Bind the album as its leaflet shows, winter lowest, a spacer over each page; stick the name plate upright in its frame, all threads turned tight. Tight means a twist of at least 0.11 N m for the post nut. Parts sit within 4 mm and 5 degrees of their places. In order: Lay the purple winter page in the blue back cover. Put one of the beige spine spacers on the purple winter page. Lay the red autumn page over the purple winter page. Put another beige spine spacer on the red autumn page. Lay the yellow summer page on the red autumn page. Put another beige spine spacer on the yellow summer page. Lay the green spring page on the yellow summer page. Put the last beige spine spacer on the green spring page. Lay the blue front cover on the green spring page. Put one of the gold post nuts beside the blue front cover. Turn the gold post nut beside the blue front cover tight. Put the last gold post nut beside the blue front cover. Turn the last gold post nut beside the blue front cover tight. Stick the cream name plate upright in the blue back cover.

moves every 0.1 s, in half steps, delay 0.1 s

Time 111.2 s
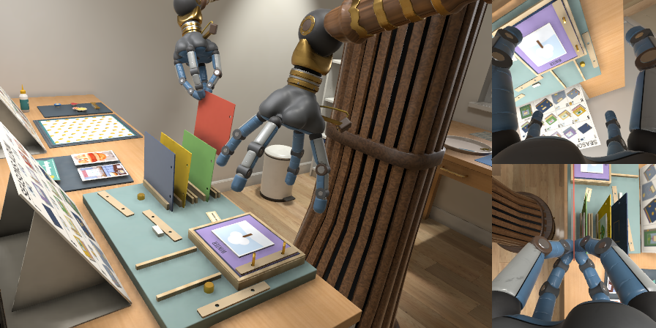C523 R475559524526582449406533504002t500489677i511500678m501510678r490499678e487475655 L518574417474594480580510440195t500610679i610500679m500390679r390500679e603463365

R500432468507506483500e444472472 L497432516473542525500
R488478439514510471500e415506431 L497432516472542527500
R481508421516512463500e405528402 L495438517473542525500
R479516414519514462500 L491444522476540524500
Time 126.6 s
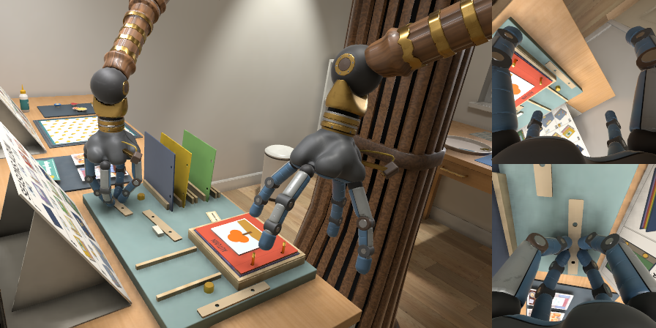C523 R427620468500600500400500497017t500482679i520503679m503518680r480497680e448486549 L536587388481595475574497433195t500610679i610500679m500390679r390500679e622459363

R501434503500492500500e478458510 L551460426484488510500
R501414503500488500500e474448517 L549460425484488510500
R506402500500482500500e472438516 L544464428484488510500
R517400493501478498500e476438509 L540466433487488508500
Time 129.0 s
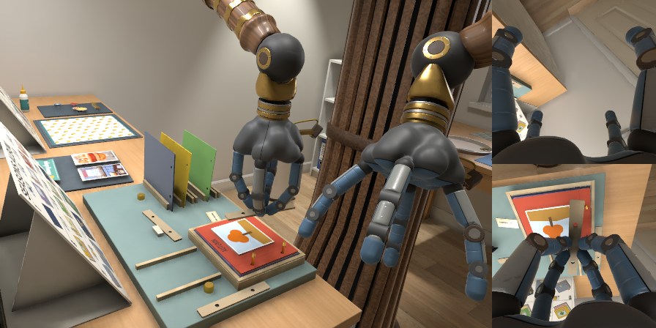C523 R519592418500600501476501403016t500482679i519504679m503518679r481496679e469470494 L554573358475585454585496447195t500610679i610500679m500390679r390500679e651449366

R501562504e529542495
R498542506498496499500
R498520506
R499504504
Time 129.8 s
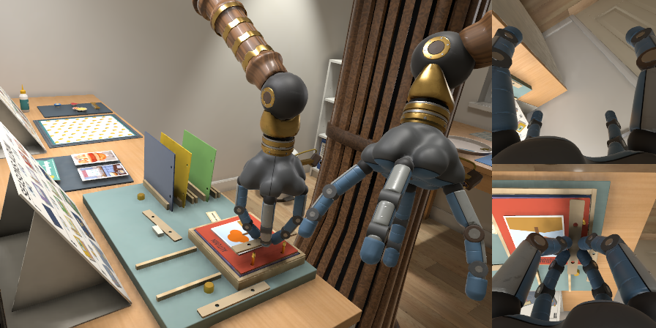C523 R521606417500600500485500401016t500482679i519504679m503518679r481496679e476479493 L554573358475585454585496447195t500610679i610500679m500390679r390500679e651449366

R499498504 L499498504
R498498506 L498496506
hold
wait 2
R508498494497496501500
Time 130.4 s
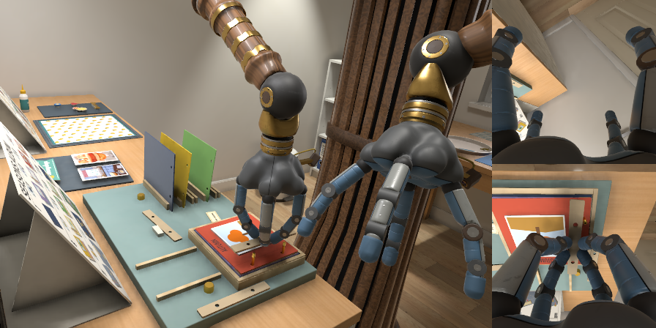C523 R521606417500600500485500401016t500482679i519504679m503518679r481496679e475479493 L554572358475585454584496447195t500610679i610500679m500390679r390500679e650449366

R513498487497492503500
R513500485499492504500
R511500487499494504500
R508502494497496501500
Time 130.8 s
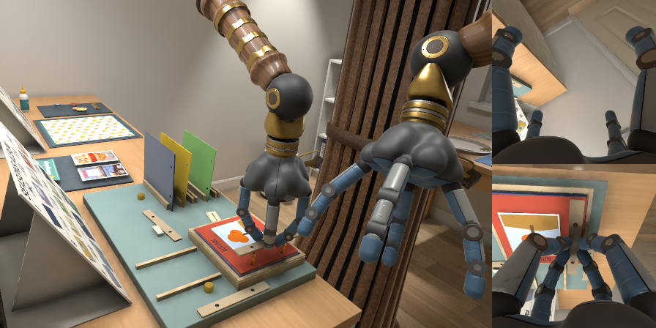C523 R522606414499600499489499401016t500482679i519504679m503518679r481496679e478479491 L554572358475585454585496447195t500610679i610500679m500390679r390500679e650449366

R502506501
R499508504
R499508504
R501510504
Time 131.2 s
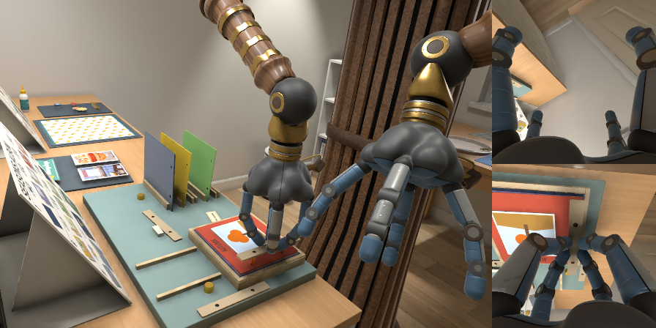C523 R523608413498600498491498400016t500482679i519504679m503518679r481496679e480480490 L554572358475585454584496447195t500610679i610500679m500390679r390500679e650449366

R501510503
R501508503e511502491
R501508503
hold
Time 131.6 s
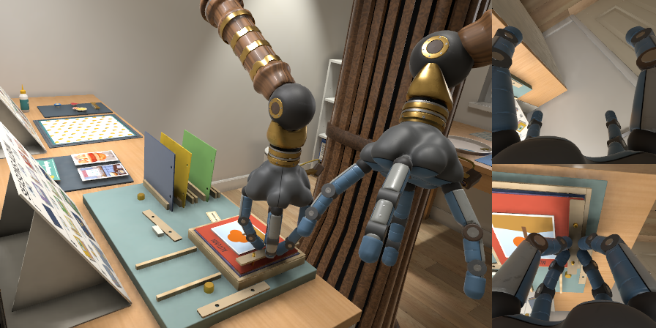C523 R523610413498600498491498400016t500482679i519504679m503518679r481496679e481481490 L554572358475585454584496447195t500610679i610500679m500390679r390500679e650449366

hold
hold
R499504504t500510495i484496492m497485492r515504492
R501512503t500518490i474496484m497474484r526504484
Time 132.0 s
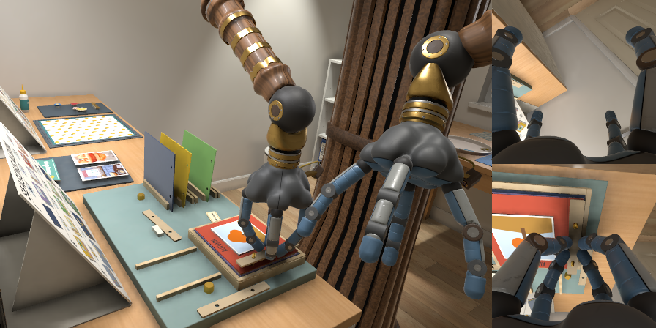C523 R523611413498600498491498400016t500482679i519504679m503518679r481496679e481481490 L554572358475585454584496447195t500610679i610500679m500390679r390500679e650449366

R501514503t500524484i465496476m497466475r534504476
R501512503t500523485i467496477m496467476r532504477
Rt500515490i477496485m496477484r520504486
Rt500500497i496493495m496496494r501505497
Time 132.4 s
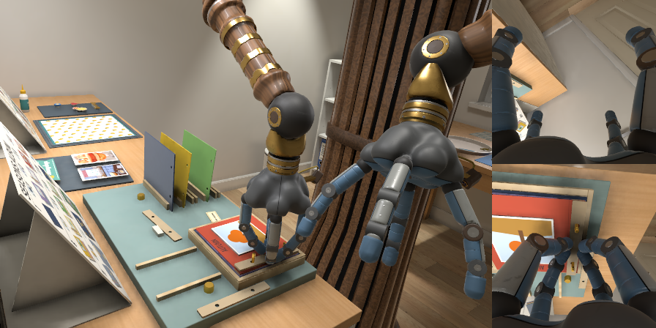C523 R523614413498600499491498400013t500484678i516508678m505517679r487492676e483484490 L554572358475585454584496447195t500610679i610500679m500390679r390500679e650449366

Rt500489500i510492500m496509499r487505502
R501496503t500488501i512492501m496512500r485506503
R501478504t500488503i513495503m495513503r485506504
R499456504t500501501i502498502m498501502r498505502
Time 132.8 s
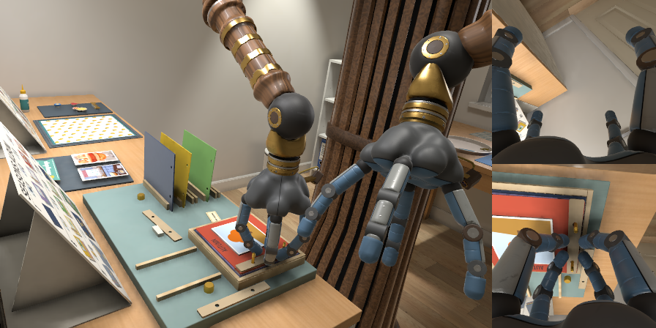C523 R523613413498600498491498400031t500474678i525501678m501525677r475496678e483484490 L554572358475585454584496447195t500610679i610500679m500390679r390500679e650449366

R499438504501506498500t500503499i496499499m499496499r504503499e477466499
R498428508499512496500t500511495i483500493m501483493r517502493e467460506 L498498508
R481428526499520491500t500503500i497500500m501497500r503500500e443466532 L491502522502500501500
R464438547498528487500t500504499i494500497m500494497r506500497e423474563 L480506544504500501500
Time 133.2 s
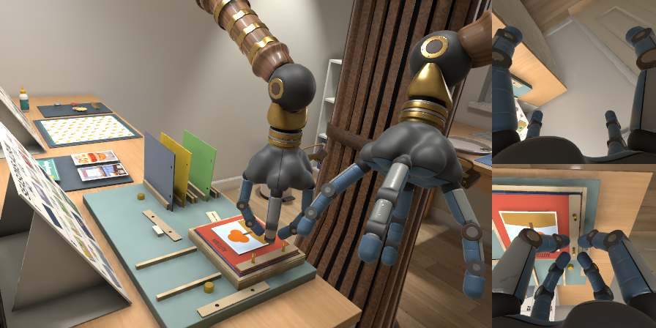C523 R523600414500600497485497401020t500479676i519500676m500518676r481500676e476476491 L553572359475585454584496447195t500610679i610500679m500390679r390500679e650449366

R447456567497534484500t500510495i486500492m500486492r514500492e415486588 L465508569505500504500
R436470580497536482500t500498501i502500501m500502501r498500501e418498604 L455512588507500504500
R435478586498538480500t500503499i495500498m500495498r505500498e425504615 L452514596508500502500
R435480584497538482500t500493505i510500507m500510507r490501507e434504620 L452514596510500503500
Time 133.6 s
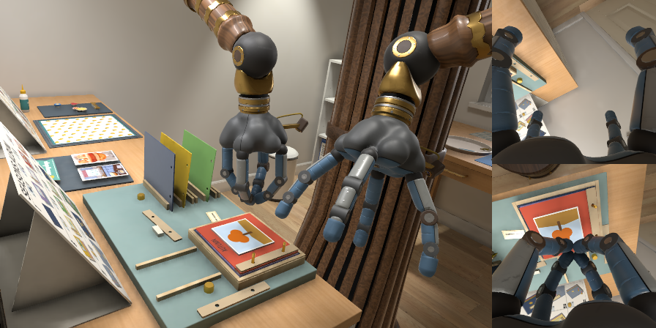C523 R511590429511599493460498409012t500482675i514500674m500514674r486500674e458472510 L545575374473587459584501447195t500610679i610500679m500390679r390500679e645457366

R435482584497536482500t500500501i500500501m500500501r500500501e443504625 L454516597509500505500
R438480583497536482500t500496503i507500504m500508504r492500504e453504628 L454516599509500505500
R438480583497536482500e462504633 L454514599509500505500
R437480585497536482500e471500631 L452514598509500505500
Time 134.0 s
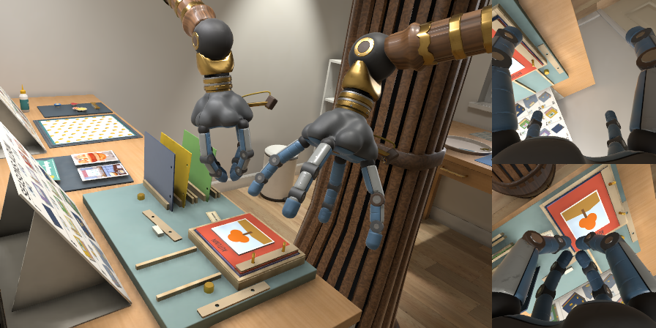C523 R499587444519597486438501421018t500480678i518500677m500517677r482500677e444472538 L536578393471589464584506447195t500610679i610500679m500390679r390500679e635470367

R435480584497536482500r498500501e481498632 L452516598509500505500
R435480584497536484500e491498634 L452516598510500503500
R435480584497536484500e500498630 L453514594510500503500
R438480583497536482500e507496628 L457512587509500505500
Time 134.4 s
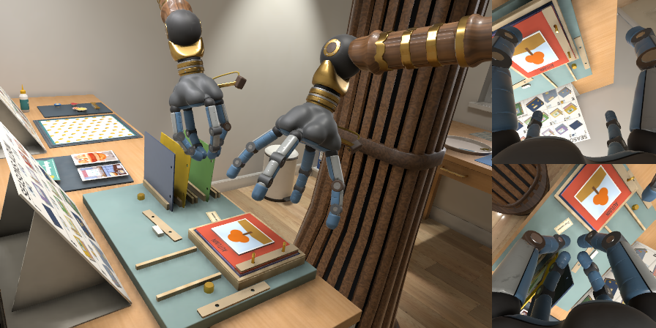C523 R485582462526594477419508441024t500478679i521500678m500522679r478500679e440472569 L525582414468590470584513448195t500610679i610500679m500390679r390500679e623484372

R438480583497536482500e517498625 L468510567507500504500
R438480583497536484500e524494621 L479506546505500504500
R438480581497536484500e530492615 L491502522
R440480582497536482500e537496606
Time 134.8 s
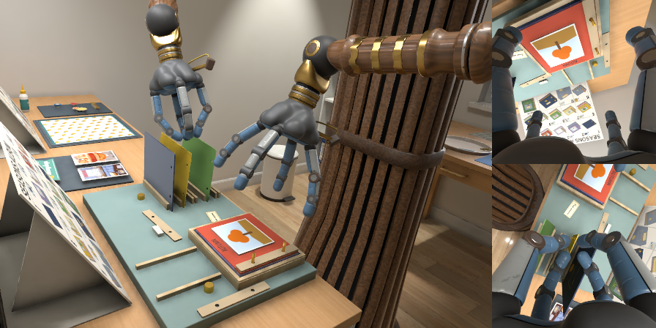C523 R469577482530589465407519469024t500478679i521500679m500522679r478500679e443471598 L517585430466591475584518449195t500610679i610500679m500390679r390500679e614494377

R441480580497536482500e543498602
R441480578497534484500e546500592
R446486571496530486500e545502577
R456494557497526489500e538506558
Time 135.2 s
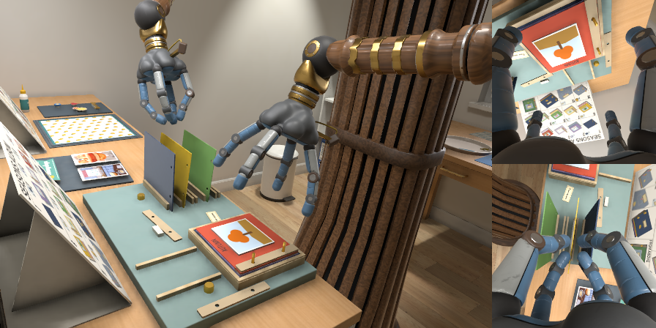C523 R456573499530584454405531494024t500478679i521500679m500522679r478500679e453469622 L517585431466591475584518449195t500610679i610500679m500390679r390500679e614495378

R474512536498516493500e524514529
R491526516499508497500
R499518504
R500504500502500501500
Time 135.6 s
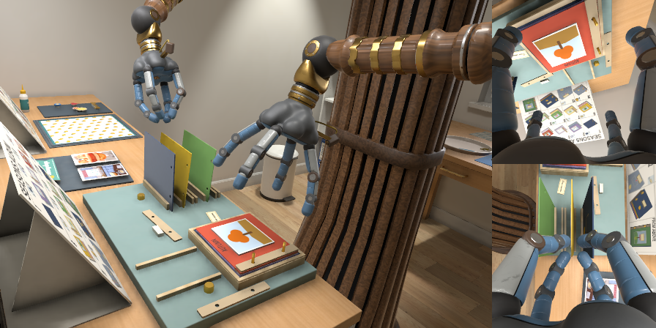C523 R450576506529581449407536504024t500478679i521500679m500522679r478500679e460472630 L517585431466591475584518449195t500610679i610500679m500390679r390500679e614495378

hold
R504498499
hold
hold
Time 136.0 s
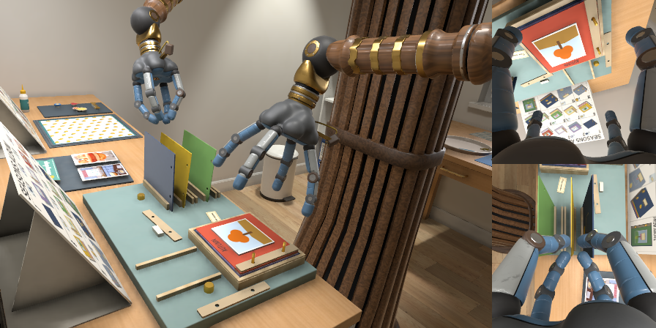C523 R450576506529582450407535504024t500478679i521500679m500522679r478500679e459472630 L517585430466591475584518449195t500610679i610500679m500390679r390500679e614495378

R504498499 L504500499
R507498498 L505500497
hold
hold
hold
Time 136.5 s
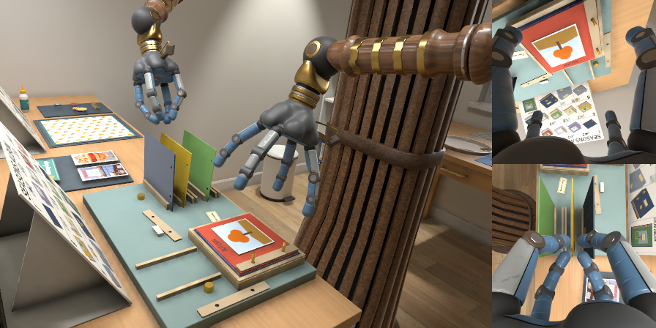C523 R451576506529582450406535504024t500478679i521500679m500522679r478500679e459472630 L517585430466591475584518449195t500610679i610500679m500390679r390500679e614495378

R504518501497500501500
R506536502497500503500
R506540502497500503500
R504536501499500504500
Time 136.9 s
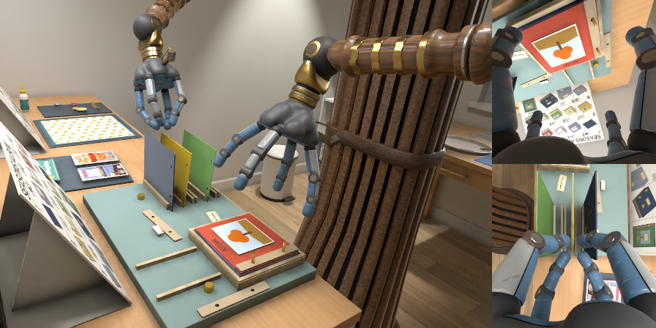C523 R451581506528581449406534503024t500478679i521500679m500522679r478500679e461475630 L517585430466591475584518449195t500610679i610500679m500390679r390500679e614495378

R503534499
R501530496e499516485
R501526498e498514487
R503520499e501514490
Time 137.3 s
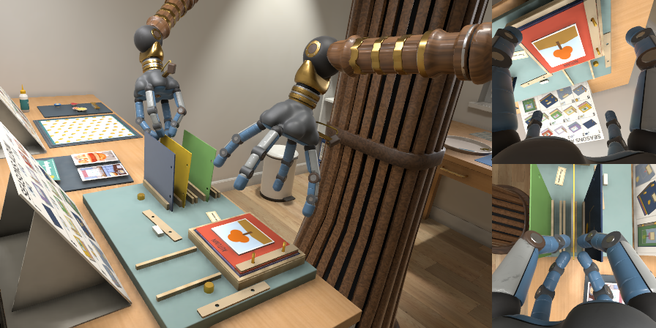C523 R451588506527581449406533503024t500478679i521500679m500522679r478500679e462480628 L517585430466591475584518449195t500610679i610500679m500390679r390500679e614495378

R502512501e500508494
hold
hold
Rt500503500i498500500m500498500r503500500
Rt500506500i496500500m500496500r505500500
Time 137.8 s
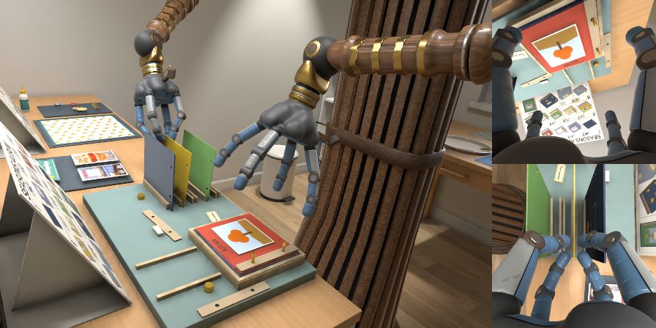C523 R451591506527581449406533503024t500478679i521500679m500522679r478500679e463482627 L517585430466591475584518449195t500610679i610500679m500390679r390500679e614495378

Rm500495500r505500500
Rt500506500i495500500m500495500r505500500
Rt500506500i495500500m500495500r505500500
Rt500506500i495500500m500495500r506500500
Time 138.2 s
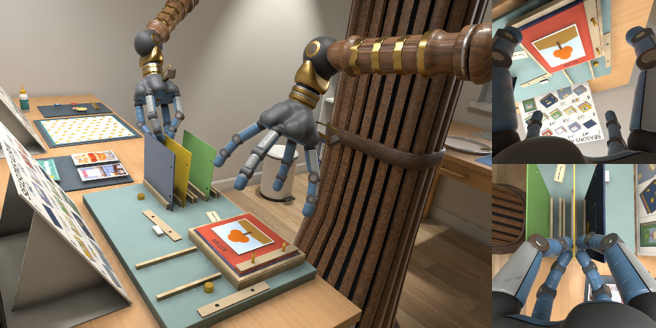C523 R451591506527581449406533503014t500484679i518500679m500518679r482500679e462482627 L517585430466591475584518449195t500610679i610500679m500390679r390500679e614495378

Rt500506500i495500500m500495500r506500500
Rt500501499i500500499r506500499
Ri500500499m500500499r507500499
Rt500508496i492500496m500492496r508500496
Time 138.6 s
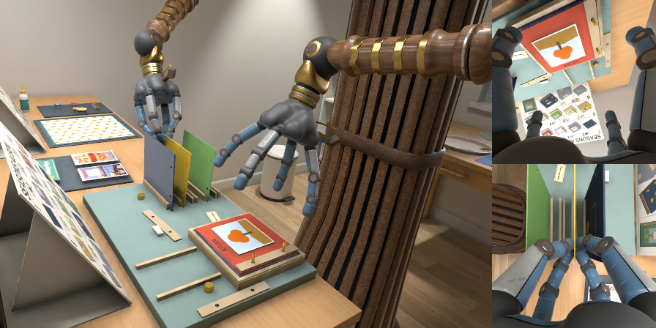C523 R451591506527581449406533503006t500488680i515500680m500514680r487500680e462482627 L517585430466591475584518449195t500610679i610500679m500390679r390500679e614495378

Rt500517491i478500488m499480488r520500487
Rt500525485i468499479m499468479r531500476
Rt500526483i466499476m499466475r535499473
hold
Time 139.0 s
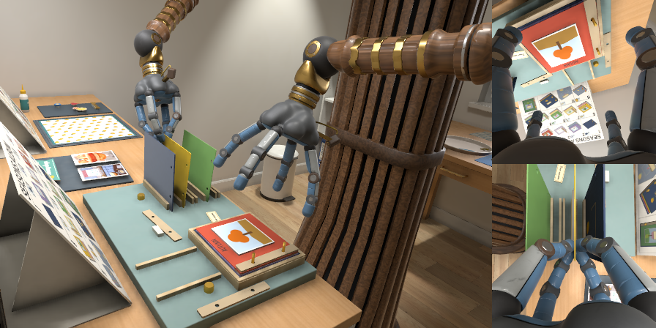C523 R451591506527581449406533503002t500491679i512501678m501512679r490501679e462482627 L517585430466591475584518449195t500610679i610500679m500390679r390500679e614495378

Ri468498477
Rr533499474
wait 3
R504480501
R506462502
R505452504i468497477m498467476
R508444502e492468512
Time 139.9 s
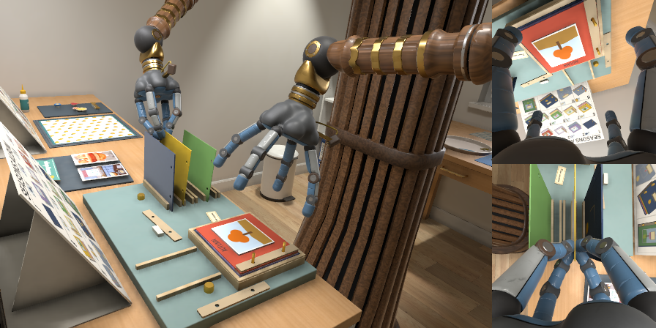C523 R451587506527582449406533503001t500491679i512501678m501512678r490501679e462480629 L517585430466591475584518449195t500610679i610500679m500390679r390500679e614495378

R510424503e490454518
R511408506e493446523 L502498501
R511398506e494440525 L499488502495506503500
R513394506e495438523 L498478506492512504500
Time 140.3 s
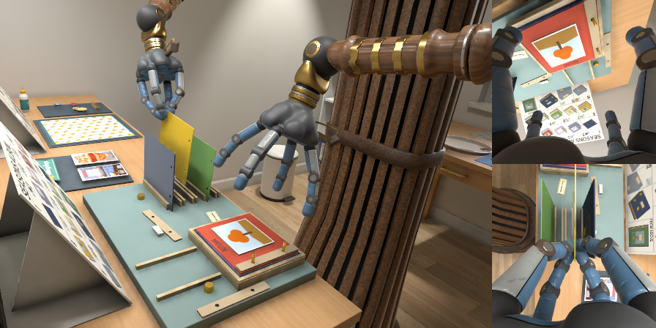C523 R452571507526582449405532503001t500491679i512501678m501512678r490501679e461469634 L517585430466591475584518449195t500610679i610500679m500390679r390500679e614495378

R513396500499502496500e491440514 L493464510487520506500
R516408490504504489500t500525482m497468476r533498474 L489452513482528509500
R517448472510506476500 L484438516479536512500
R518490451515510467500 L479428519477542514500
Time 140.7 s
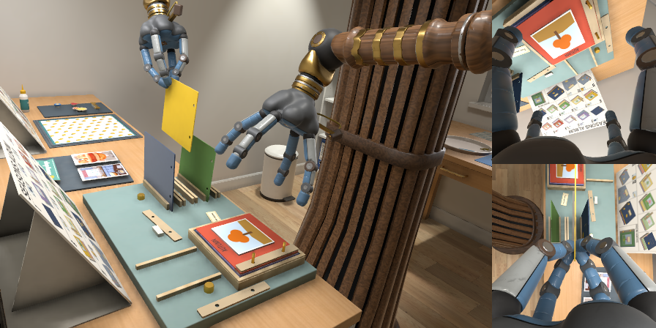C523 R454550507528582450407535506001t500491679i512501678m501512678r490501679e459455637 L515577432458586473575516435195t500610679i610500679m500390679r390500679e610490375

R516512442519514462500i469496477 L477424518472544514500
R516518442519514460500 L477426520472544514500e455434477
R518516445519514462500 L472438535477538512500e445450487
R520514445518514464500 L466456554482532511500e434478504
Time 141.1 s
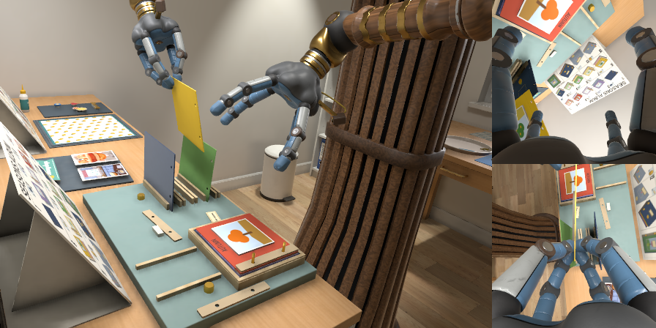C523 R458550496546578457421558520001t500491679i512501678m501512678r490501679e450459622 L509561436440576474548507412195t500610679i610500679m500390679r390500679e601477369

R519516447518514464500 L460482571489520507500e422518526
R519516447518514464500 L455502580494510504500e419546543
R516516450517514468500 L454514584e420556552
R514514456515512471500i469496478m496468476 L459516577499502502500
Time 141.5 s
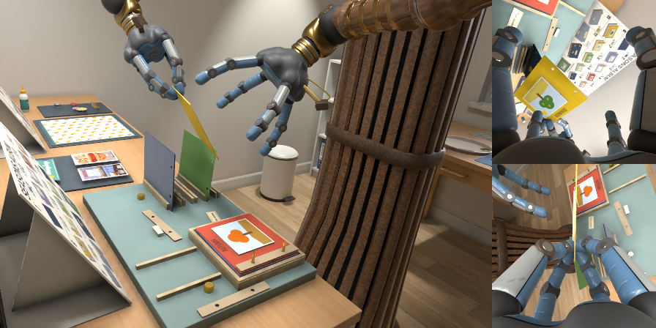C523 R462554484562568461443573537001t500491679i512501678m501512678r490501679e445468605 L499556451432570478532500405195t500610679i610500679m500390679r390500679e585479374

R513508466511508478500 L470514560
R511504478507506485500 L483508539
R509502490502504492500 L494502519
L501498504499502502500
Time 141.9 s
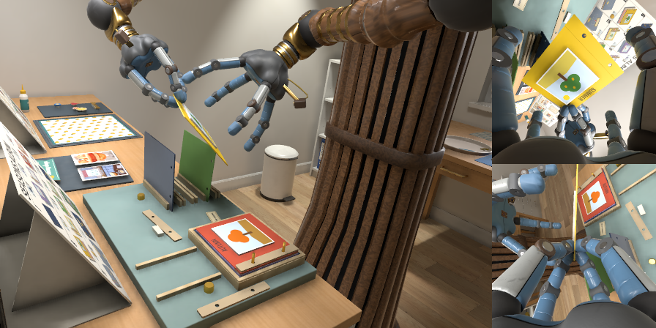C523 R464556477571559463460578547001t500491679i512501678m501512678r490501679e444473595 L492559464432570478531500405195t500610679i610500679m500390679r390500679e573488384

hold
R503498499
hold
Rt500526482i470495479m495468477
